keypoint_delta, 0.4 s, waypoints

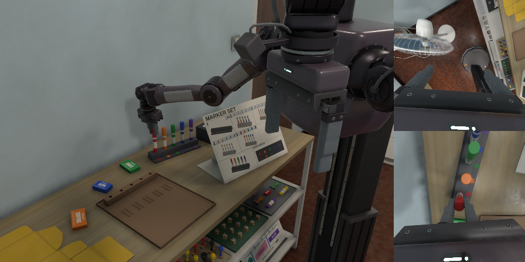R -208 703 1420, 10 98 14, 81 0 -59, 19. L 136 230 428, 0 100 0, -34 0 94, 110. Base. Camera 1647, -1 44 90, 100 1 0

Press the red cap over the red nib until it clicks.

R498508500488500508512500492 L499501501 B500500500
